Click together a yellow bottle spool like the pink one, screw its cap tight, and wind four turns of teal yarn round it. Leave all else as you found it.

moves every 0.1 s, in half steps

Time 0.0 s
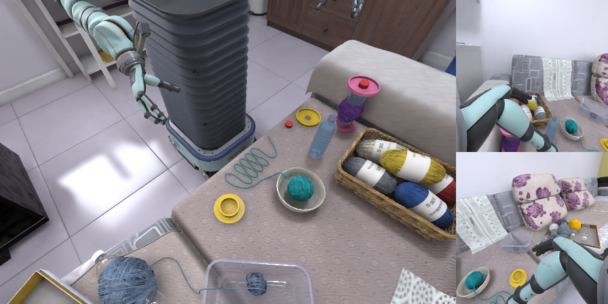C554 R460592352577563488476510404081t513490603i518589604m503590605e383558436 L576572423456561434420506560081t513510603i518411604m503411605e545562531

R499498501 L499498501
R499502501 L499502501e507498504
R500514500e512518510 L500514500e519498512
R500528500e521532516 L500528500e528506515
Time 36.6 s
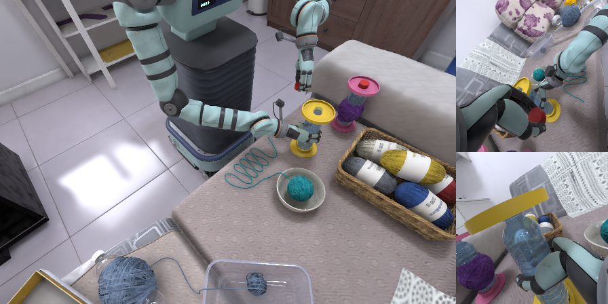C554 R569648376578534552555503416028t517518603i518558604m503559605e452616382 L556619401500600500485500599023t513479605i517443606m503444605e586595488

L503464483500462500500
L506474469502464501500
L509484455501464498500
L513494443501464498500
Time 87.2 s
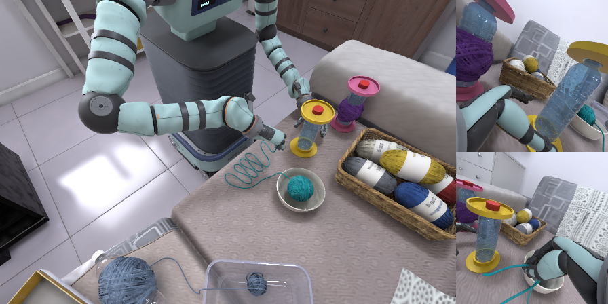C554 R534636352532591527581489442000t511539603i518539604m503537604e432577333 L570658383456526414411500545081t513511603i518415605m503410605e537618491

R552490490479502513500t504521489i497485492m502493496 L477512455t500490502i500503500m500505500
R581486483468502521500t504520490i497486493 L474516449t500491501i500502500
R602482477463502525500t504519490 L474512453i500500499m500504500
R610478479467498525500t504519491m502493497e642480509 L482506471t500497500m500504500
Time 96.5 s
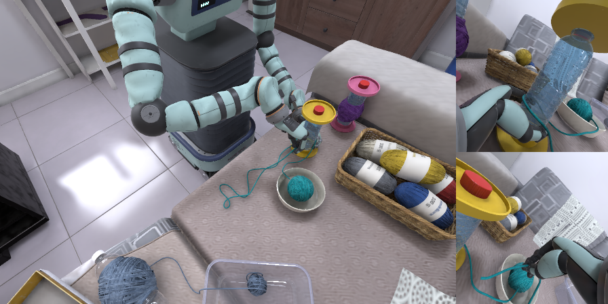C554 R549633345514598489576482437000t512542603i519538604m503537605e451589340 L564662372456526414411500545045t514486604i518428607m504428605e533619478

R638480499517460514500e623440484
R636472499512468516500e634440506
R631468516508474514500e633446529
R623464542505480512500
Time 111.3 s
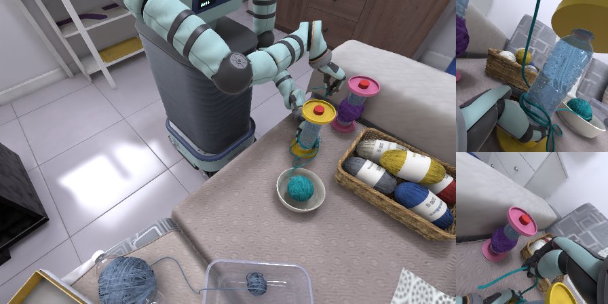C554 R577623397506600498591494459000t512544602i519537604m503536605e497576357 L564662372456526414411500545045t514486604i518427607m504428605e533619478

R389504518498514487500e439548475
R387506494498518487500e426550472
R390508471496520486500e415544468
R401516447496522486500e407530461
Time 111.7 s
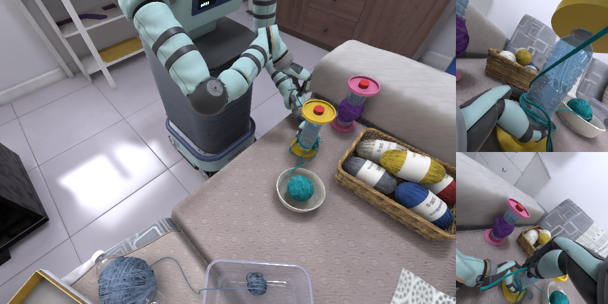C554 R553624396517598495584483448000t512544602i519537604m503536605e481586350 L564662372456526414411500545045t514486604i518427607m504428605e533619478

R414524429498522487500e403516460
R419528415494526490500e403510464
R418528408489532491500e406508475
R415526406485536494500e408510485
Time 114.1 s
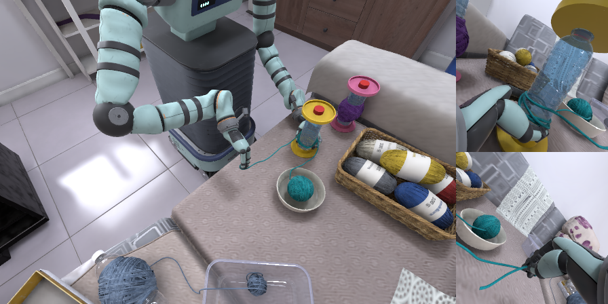C554 R509642338515592463536460416000t512544602i519537604m503536605e431588339 L564662372456526414411500545046t514486604i518427607m504428605e533619478

R580480513512472507500e561468470 Lt499514501i500493499m499493500
R589480513514468508500e567460467 Lt499515500i500493499m499492500
R589480513514468508500e566460473 Lt499513499i500495499m499492500
R588478515515468506500e564460476 Lt500506499m499494499
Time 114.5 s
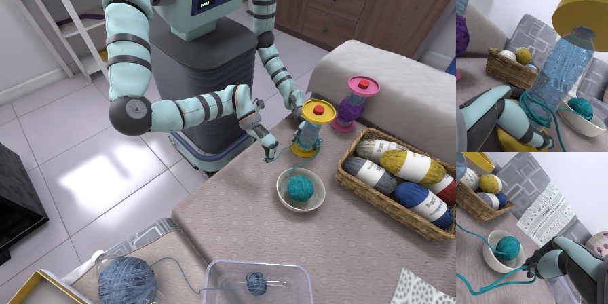C554 R528639341516596475557471423000t512544602i519537604m503536605e445581334 L564662372456526414411500545068t513501605i518420606m503420605e533619478

R583478512515470506500 Lt500501500m500498500
R551486508510480503500 L500496500m500501500e520500502
Le535498508
Le539498508
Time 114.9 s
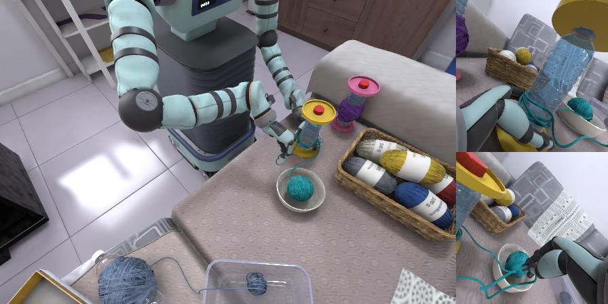C554 R537637343516597483566476429000t512544602i519537604m503536605e453575331 L564662372456526414411500545068t513501605i518420605m503420605e536619480

R499496502 Le537496507
Le534496505
Le530496503
Le530494501
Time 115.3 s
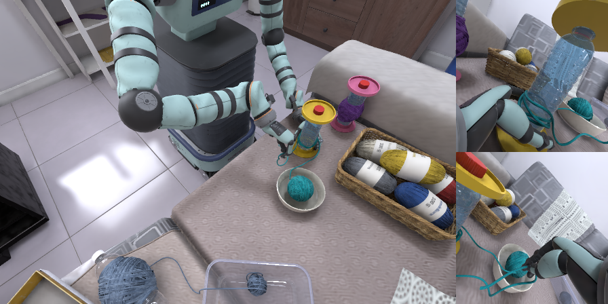C554 R537636343517597483566476429000t512544602i519537604m503536605e453576331 L564662372456526414411500545068t513501605i518420605m503420605e543618482

Le531494499
Le529494498
Le529494498
Le531492497
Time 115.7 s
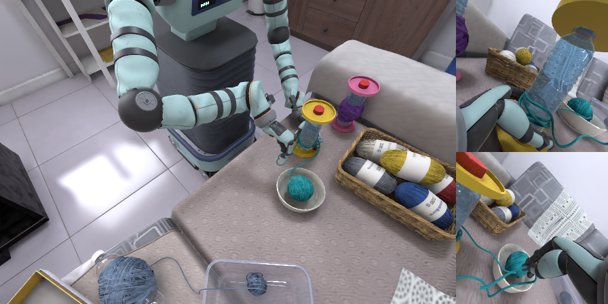C554 R537636343517597483566476429000t512544602i519537604m503536605e453575331 L564662372456526414411500545068t513501605i518420605m503420605e549617483

Le534492496
Le538490494
R503496502 L501496503e541486493
R534490505505488503500 L506492515
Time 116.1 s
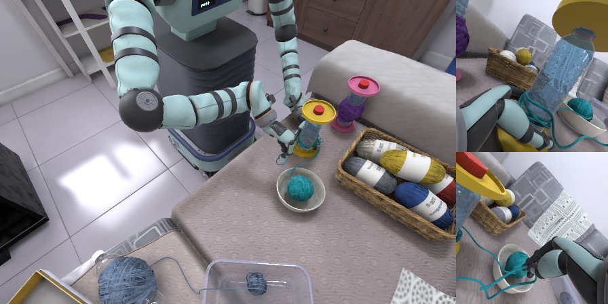C554 R538636343516597484567477430000t512544602i519537604m503536605e453576331 L564662372456526414411500545068t513501605i518420605m503420605e557614483

R568484510510476506500 L514488528
R586480510511472509500e569460495 L525484546
R592476508511472509500 L530480561
R592472504510474510500 L524476571500498500500
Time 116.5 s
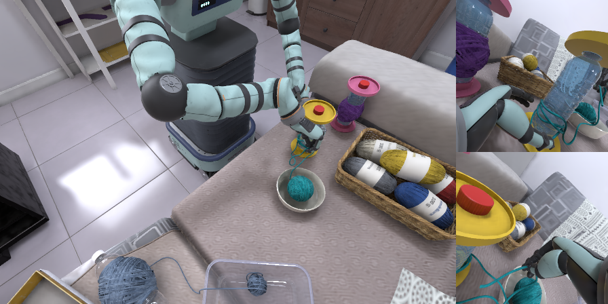C554 R557633346512599495582487444000t512544602i519537604m503536605e466568331 L570659384457527414411500545068t513501605i518420605m503420605e561612492

R592468499508478514500 L512476576501496498500
R593466506505482512500 L492478583504490497500
R592468520503484511500e590468539 L476478592505484498500
R583472540502486508500e586476546 L464478597506480497500
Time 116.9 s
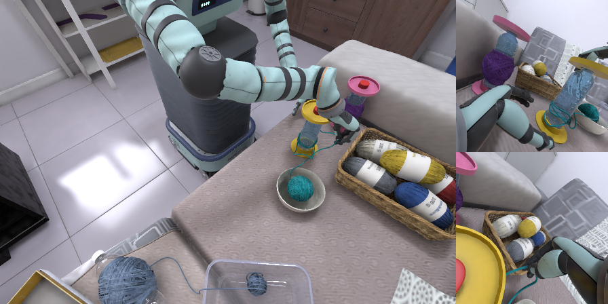C554 R577627349502600499589498455000t512544602i519537604m503536605e485560337 L568654403465531412407499537068t513501605i518420605m503420605e550609511

R573474555502490505500 L459478598507478495500
R559480570 L458480600509478496500
R545484583500500500500 L458482600511478497500
R527494591500504500500 L456484599511476497500
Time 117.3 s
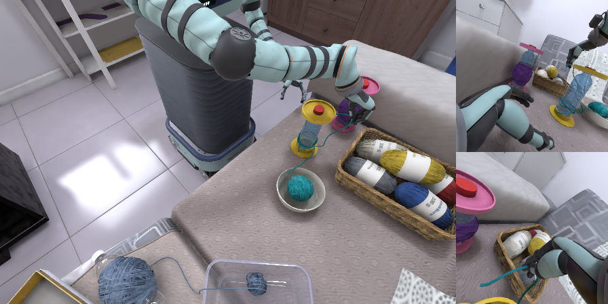C554 R589624366500600500590500457000t512544602i519537604m503536605e499559349 L559651424481539410402499521068t513501605i518420605m503420605e522603527

R512506594499506497500e535510545 L456486599511476497500
R498518586499504493500 L456488599511476497500
R486528577499500490500 L457488597513476498500
R479538571498498487500 L465490579510480499500
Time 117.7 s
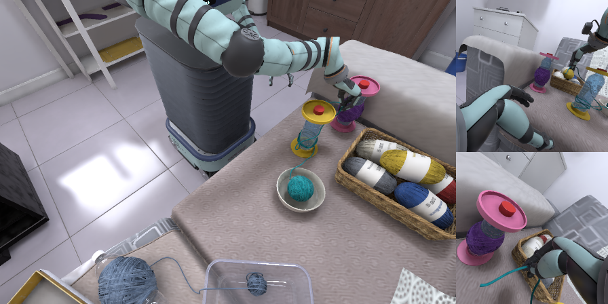C554 R588629384505600499590495456000t512544602i519537604m503536605e504563356 L550649445497548412400500503068t513501605i518420605m503420605e501588536

R475542564496498486500 L473492556507486499500
R475546561497498485500e493544521 L484496532503492499500
R473548556497496485500e490544522
R472550551497496485500e486550524
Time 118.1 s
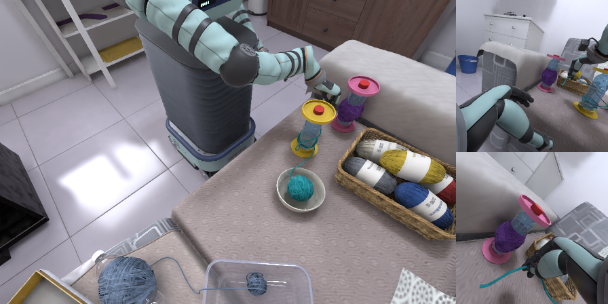C554 R583640397516599497589484458000t512544602i519537604m503536605e502573361 L547649451501550413400500498068t513501605i518420605m503420605e497582538

R472552546496498482500e484554525
R470556541496498482500e480554528
R470556536496498482500e479552529
R473552531497498485500e481546530
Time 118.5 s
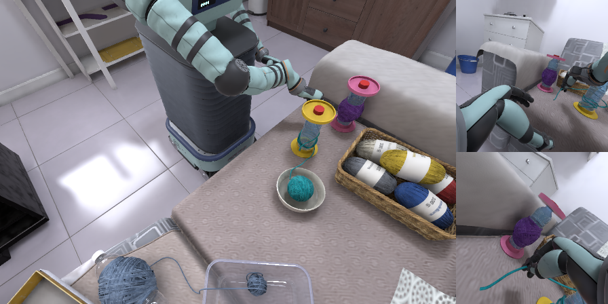C554 R577653405529595495587471460000t512544602i519537604m503536605e498585367 L547649451501550413400500498068t513501605i518420605m503420605e497582538

R479550525498498487500e483540530
R487538515498500492500e491526525
R494524503e497512517
R497512501
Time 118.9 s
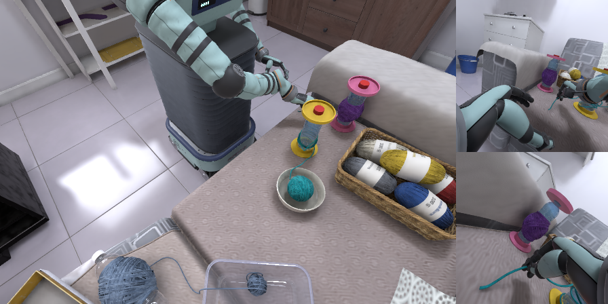C554 R575661408534594494585467460000t512544602i519537604m503536605e495591372 L547649451501550413400500498068t513501605i518420605m503420605e497582538

hold
hold
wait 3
R498496499 L496496500
hold
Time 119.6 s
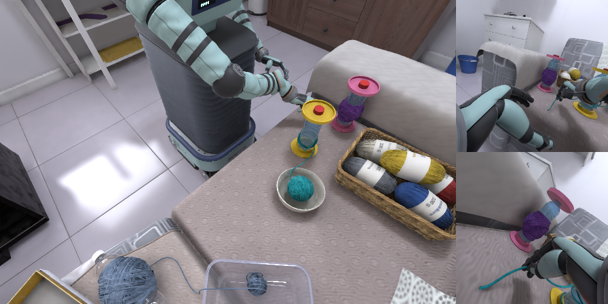C554 R575661408534594494585467460000t512544602i519537604m503536605e495591373 L547648451501550413400500498068t513501605i518420605m503420605e497582538

R498496499
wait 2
R499498506
R499498513
R500498516
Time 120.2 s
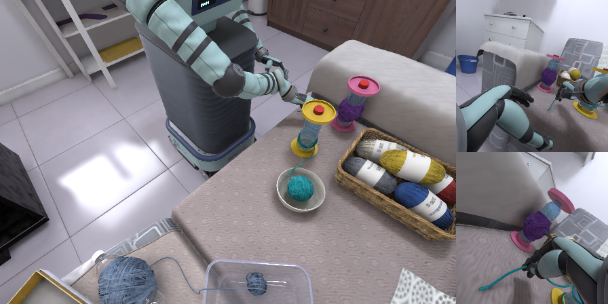C554 R575661409534594494585467460000t512544602i519537604m503536605e496591374 L547648451501550413400500498068t513501605i518420605m503420605e496582538

R500500516
R500500516
R500500516
Re495508509
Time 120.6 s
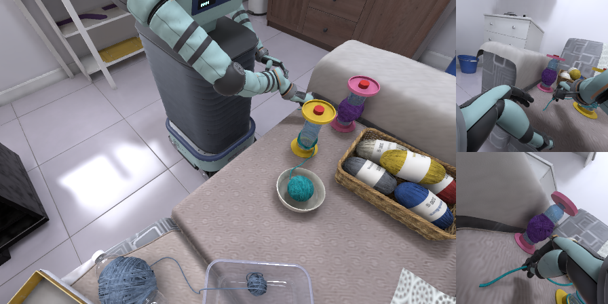C554 R576662412534594494585467460000t512544602i519537604m503536605e496592377 L547648451501550413400500498068t513501605i518420605m503420605e496582538

hold
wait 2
Rt503512494
Rt502502498i498498498m501502499
Rt501482503i500514502m499518502
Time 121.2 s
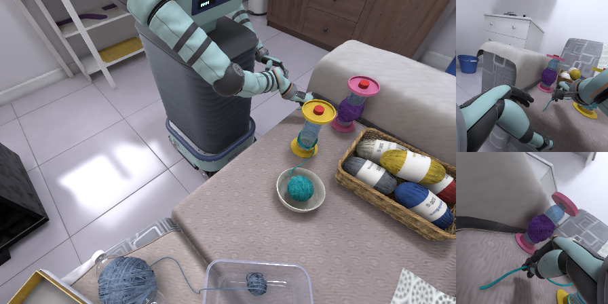C554 R576662413534594494585467460000t512544602i518537604m503537605e495593377 L547648451501550413400500498068t513501605i518420605m503420605e496582538

Rt501468503i501529503m500529501
Rt502465504i500530502m499525502
Rt503462502i500529500m501519500
Rt501485500i499511499m501509500
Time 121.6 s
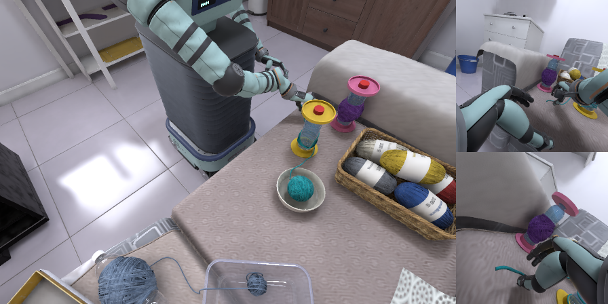C554 R576662413534594494585467460038t513514605i518566606m502563606e495593377 L547648451501550413400500498068t513501605i518420605m503420605e496582538

Rt500496499i499503499m501505499
Rt499502500i500499500
Ri500498500
hold
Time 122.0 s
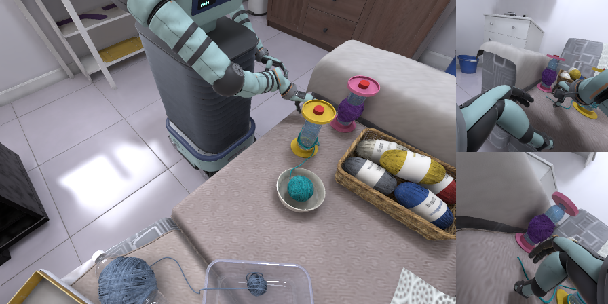C554 R576662413534594494585467460046t513510604i518569605m503568605e495593377 L547648451501550413400500498068t513501605i518420605m503420605e496582538

hold
hold
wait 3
R497494501
R496486503
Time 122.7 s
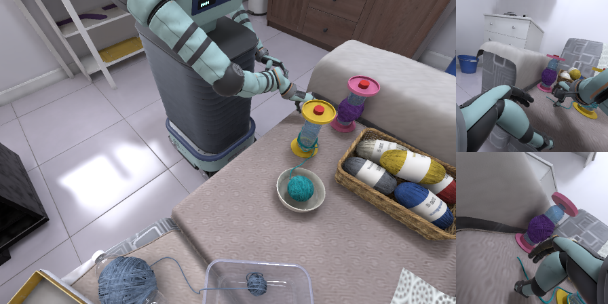C554 R575661413534594494586467460046t513510604i518568605m503568605e495593377 L547648451501550413400500498068t513501605i518420605m503420605e496582538

R495474502
R493460501
R488452500
R477450496e490490465
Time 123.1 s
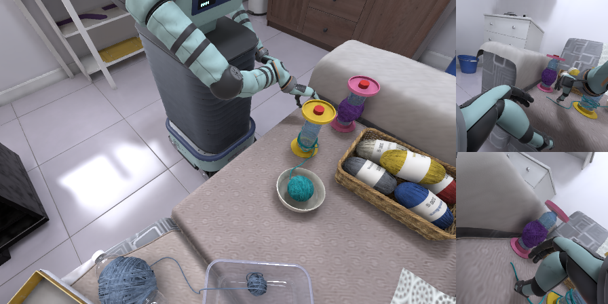C554 R573653413534594494586467460046t513510604i518568605m503568605e494592372 L547648451501550413400500498068t513501605i518420605m503420605e496582538

R463454493e482492458
R441460487e464502450
R419464480e446508445
R411466475e439506445
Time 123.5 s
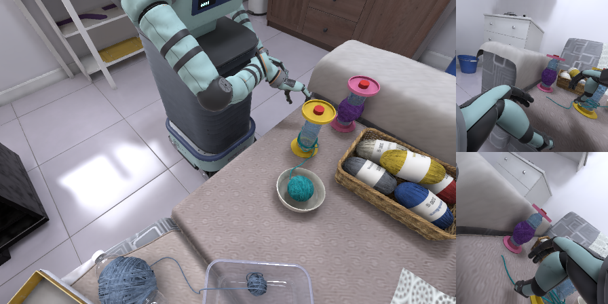C554 R559644409534594494585467460046t513510604i518568605m503568605e487592361 L547648451501550413400500499068t513501605i518420605m503420605e497582538

R409468474e435506448
R410470472501502498500e432506453
R411470466499506497500e428504457
R416468457497510496500e425502462
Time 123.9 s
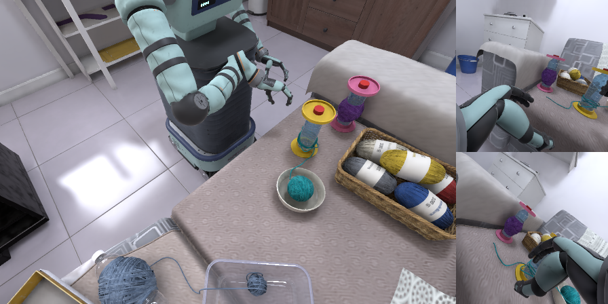C554 R540637401535593493584465458046t513510604i518568605m503568605e472593350 L547648451501550413400500498068t513501605i518420605m503420605e497582538

R420468450497514494500e421500465
R419470448498516492500e419496468
R424470448498518492500e419492473
R438474459497514494500e436490480
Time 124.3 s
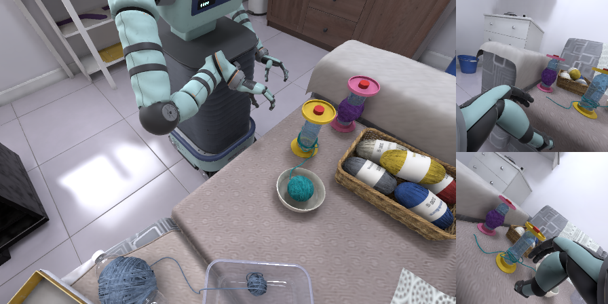C554 R524631390540591488576460449046t513510604i518568605m503568605e454592343 L547648451501550413400500499068t513501605i518420605m503420605e497582538

R455482470497510496500e455490486
R475492484
L500498500
hold
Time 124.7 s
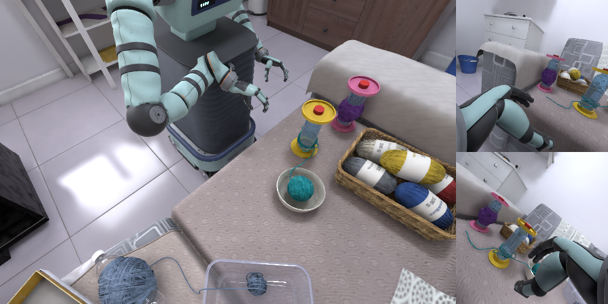C554 R520629387540591487574459447046t513510604i518568605m503568605e448590340 L547648451501550413400500498068t513501605i518420605m503420605e496582538

hold
R499496502
hold
hold
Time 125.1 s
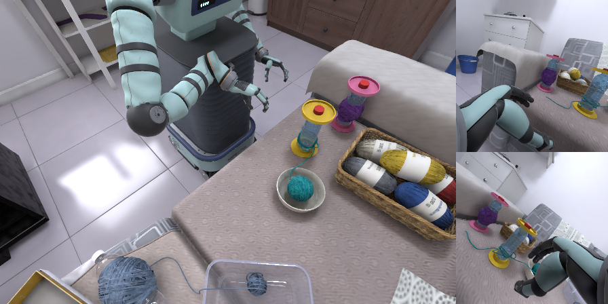C554 R520629387540591487574459447046t513510604i518568605m503568605e448590340 L547648451501550413400500498068t513501605i518420605m503420605e496582538

hold
hold
hold
hold
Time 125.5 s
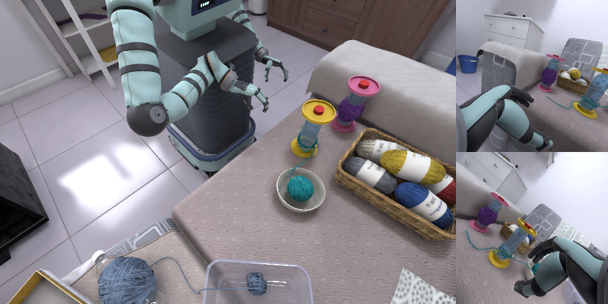C554 R520629387540591486574459447046t513510604i518568605m503568605e448590340 L547648451501550413400500498068t513501605i518420605m503420605e496582538

done
